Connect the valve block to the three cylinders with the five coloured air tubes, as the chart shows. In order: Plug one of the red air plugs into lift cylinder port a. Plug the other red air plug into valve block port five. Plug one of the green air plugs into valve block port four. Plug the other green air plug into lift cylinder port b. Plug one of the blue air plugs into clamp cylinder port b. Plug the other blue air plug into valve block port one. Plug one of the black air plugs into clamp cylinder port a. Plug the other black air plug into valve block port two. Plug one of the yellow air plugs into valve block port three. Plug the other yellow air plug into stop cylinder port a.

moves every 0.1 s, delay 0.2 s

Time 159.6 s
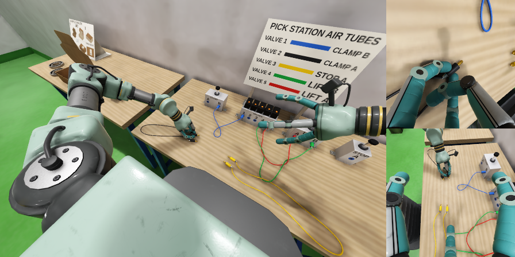C552 R560568314436558550577540551142t500418647i571541647m429541647e625580240 L498644356554584491583445486019t500472601i512500645m488499645e411554342 E533552

L507462517497482501500
L509464524496477501500e504483503
L510470529496476501500e508485505
L511478531496476501500
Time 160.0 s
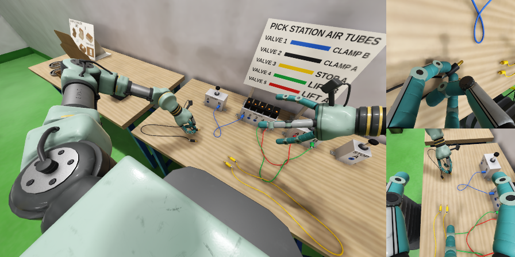C552 R560568314436558550577540551142t500418647i571541647m429541647e625580240 L499634360554584497584446500019t500472601i512499645m488499645e410550341 E533552

L511484531497477500500
L508489522498483500500
hold
L501497502
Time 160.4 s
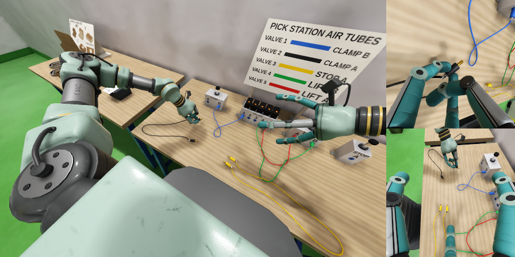C552 R560568314436558550577540551142t500418647i571541647m429541647e625580240 L503627372552585509580447528019t500472601i512499645m488499645e413545343 E533552

hold
hold
L504497511500492500500
L509496524499484500500
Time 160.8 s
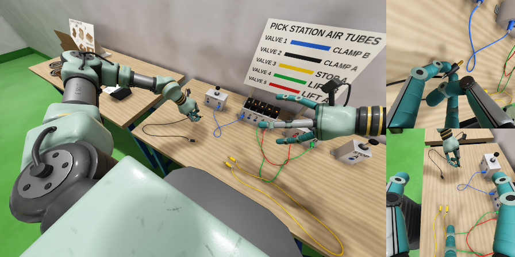C552 R560568314436558550577540551142t500418647i571541647m429541647e625580240 L503626373552585510580447530019t500472601i512499645m488499645e413545343 E533552

L513496534498478500500
L514498537497476499500
L514500537497476499500e527502511
L514503538497475499500e530502512
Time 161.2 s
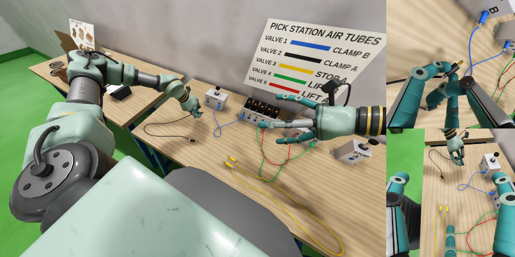C552 R560568314436559550577540551142t500418647i571541647m429541647e625580240 L506626383549585519571448547019t500472601i512499645m488499645e418546346 E533552

L514506537497475499500
L515509537498476498500
L514512533498478498500
L512513528498481498500
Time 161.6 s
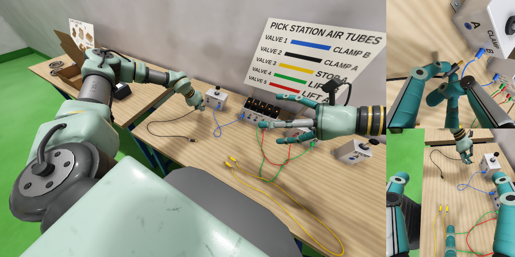C552 R560567314436559550577540551142t500418647i571541647m429541647e625579240 L510627395544585528556449565019t500472601i512499645m488499645e425546349 E533552

L509513519498486498500
L506510512499491499500
L503505505500495499500
hold
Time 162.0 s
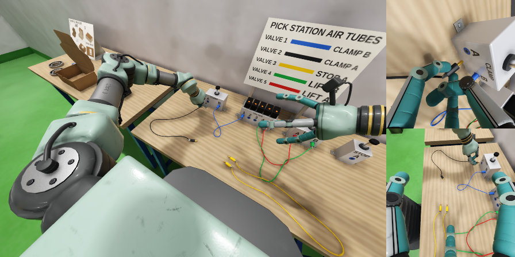C552 R560567314436558550577540551142t500418647i571541647m429541647e625579240 L514633405540585534539450577019t500472601i512499645m488499645e436551351 E533552

hold
hold
hold
L500499499
L501499501499500501500
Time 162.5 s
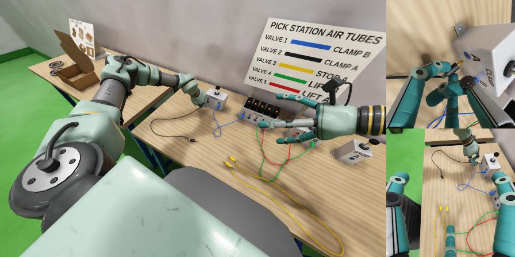C552 R560567314436558550577540551142t500418647i571541647m429541647e625579240 L514633405539585535538450578019t500472601i512499645m488499645e436552352 E533552

L502499504498500501500
L503498505497500502500
L504498505
L504498504498501501500
